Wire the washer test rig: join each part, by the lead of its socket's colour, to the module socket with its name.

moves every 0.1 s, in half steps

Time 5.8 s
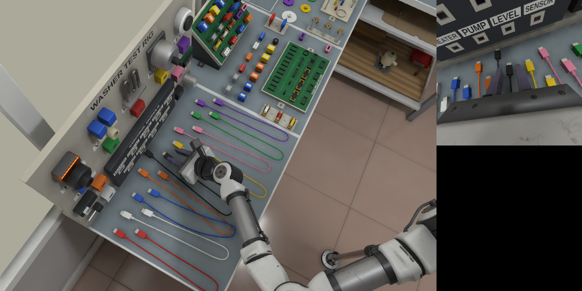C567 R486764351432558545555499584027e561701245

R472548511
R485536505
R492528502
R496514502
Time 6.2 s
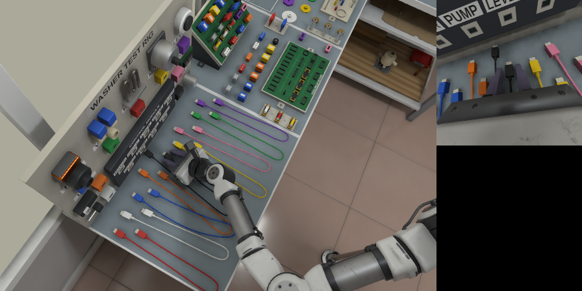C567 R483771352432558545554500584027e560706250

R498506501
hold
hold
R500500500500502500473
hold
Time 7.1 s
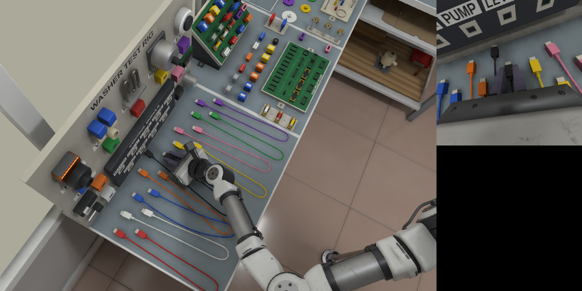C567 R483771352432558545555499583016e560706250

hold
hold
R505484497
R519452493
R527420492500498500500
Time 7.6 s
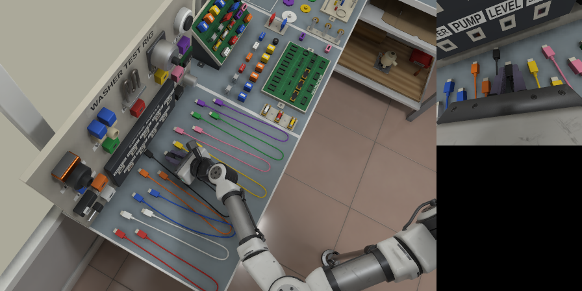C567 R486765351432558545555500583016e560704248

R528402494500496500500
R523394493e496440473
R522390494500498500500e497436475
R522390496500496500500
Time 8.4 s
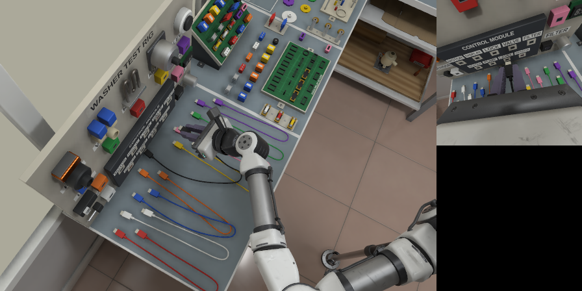C567 R498726358430558542551500586016e556680244

R537502602501496502500
R527530600500496500500
R516552592500496500500
R508572584500496500500
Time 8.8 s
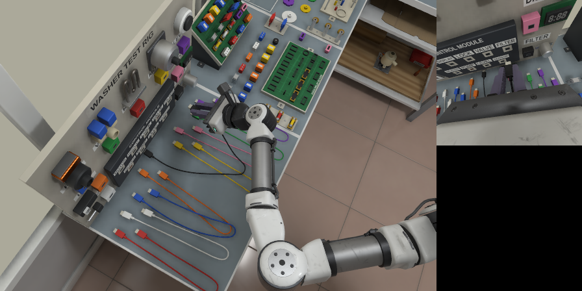C567 R503734378428558540548500588016e550686263

R502584576500496500500
R495588571500496500500
R490586569
R484568560501498502500
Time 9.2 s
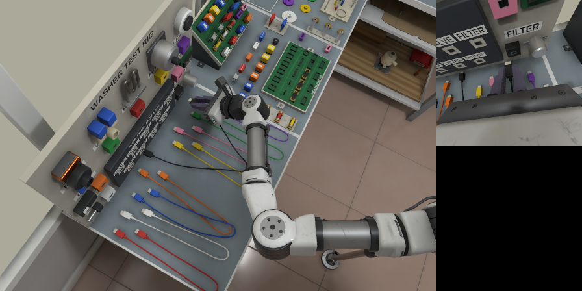C567 R502751393428558538546499589016e550697281

R473542546
R472518526
R485506509
hold
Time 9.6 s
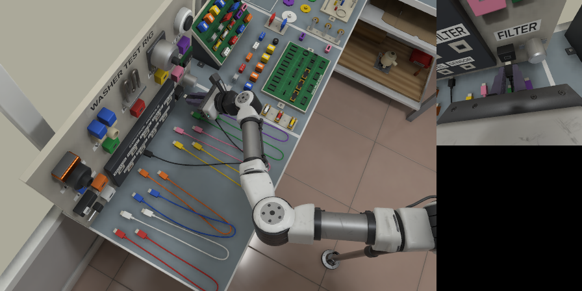C567 R498755398427557538545499589016e551700289

hold
hold
R491500504
R484498508499498498500
R482498508
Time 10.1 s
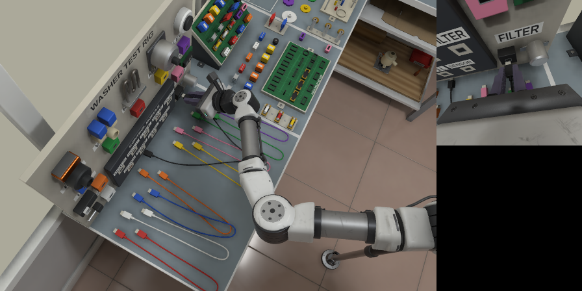C567 R496755399427558537545499589016e551700290

R486498509
R486500509
R485500507
R483500506
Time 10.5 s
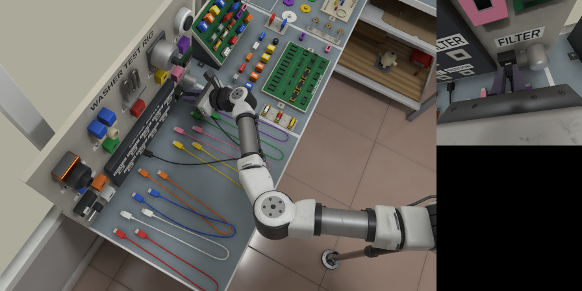C567 R494755400428558537545499589016e551699292

R481500507
R481500507
hold
hold
R496500500
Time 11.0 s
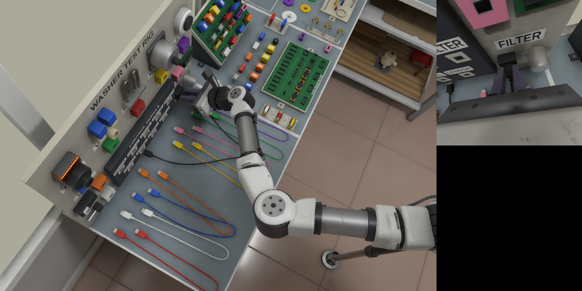C567 R493755400428559537545499589016e551699293

R501500497
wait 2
R501500497
hold
R503500496
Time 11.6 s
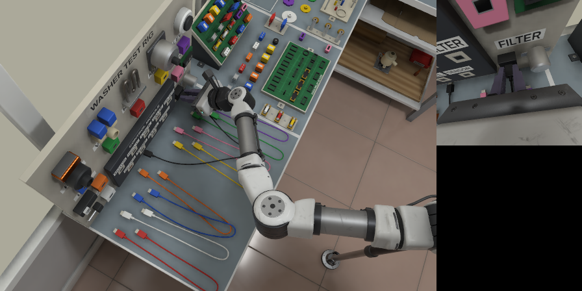C567 R493755400427558537545499589016e551699293

hold
hold
R500500500500500500500
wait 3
R500500500500500500510
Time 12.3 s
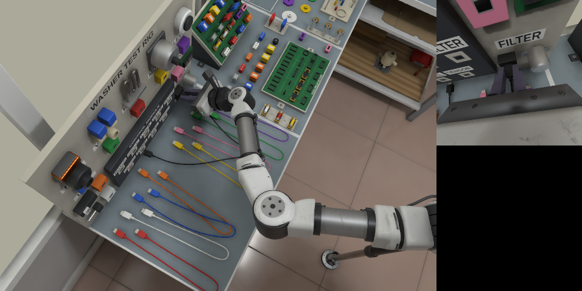C567 R493755400427558537545499589016e551699293

hold
hold
hold
hold
hold
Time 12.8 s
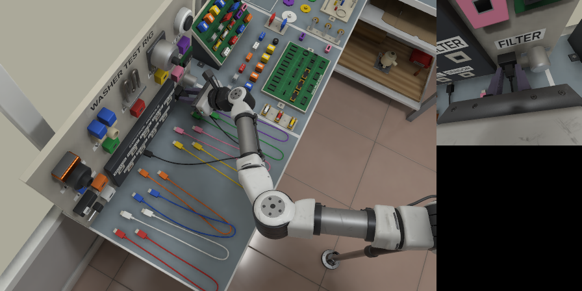C567 R493755400427558537545499589026e551699293

R511496495
R535486481
R558474464
R567468449
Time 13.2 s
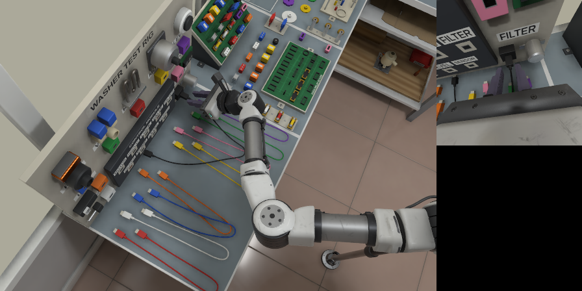C567 R502752395427558537545499589026e551699287

R550470437
R509482421500498500500
R473494409
R456500406499498498500
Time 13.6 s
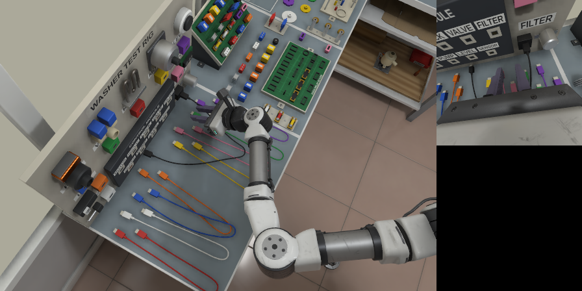C567 R502748378427557537544499590026e551697271

R454500407499498498500
R453502405
R454506407498498501500
R456512410
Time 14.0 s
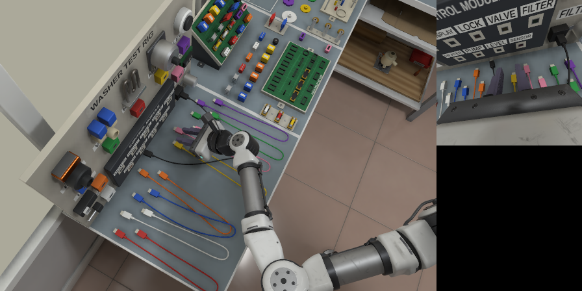C567 R492749359426558535543500590026e554694255

R460516419500498500500
R468516436
R479512459
R492506482
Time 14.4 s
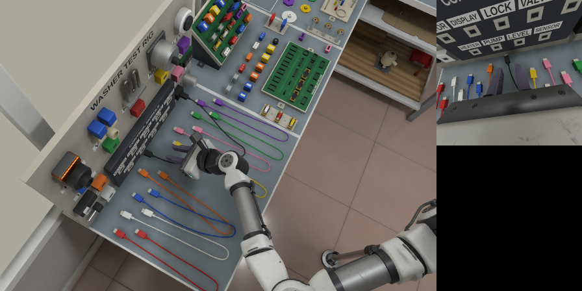C567 R486752348426558535542499591026e558693246

R497502495
R500500500
hold
R501500502500500500474
hold
R500500500
hold
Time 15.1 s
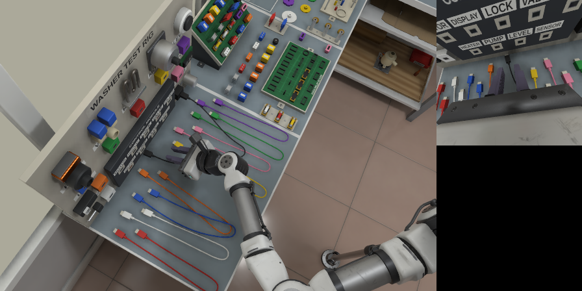C567 R486752347426558535542500591015e558693245

hold
hold
R488506503500498500500
R459520510
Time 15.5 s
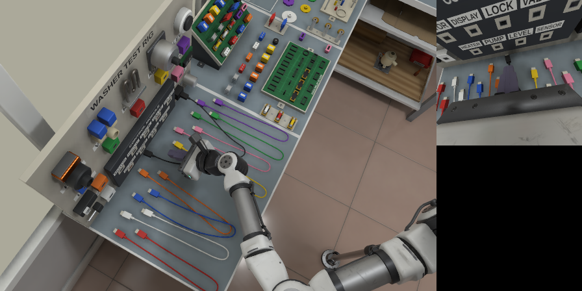C567 R486752348426558534542500591000e558694246

R432538516500496500500
R422558517
R431566517
R450554521
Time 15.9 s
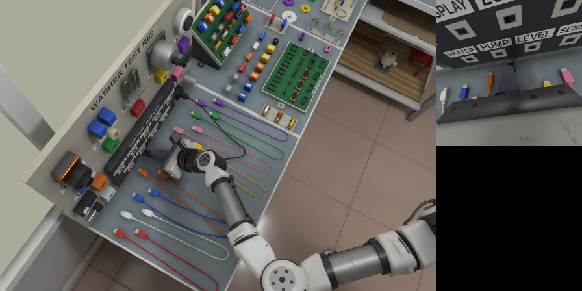C567 R471763351426558533540499592000e555699257

R472534520501500502527
R488516512
hold
hold
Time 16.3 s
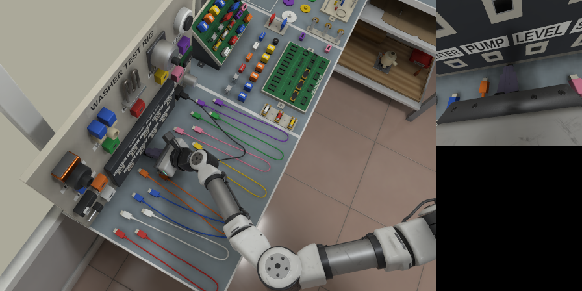C567 R467767354425557533540499592000e554702262

hold
hold
hold
hold
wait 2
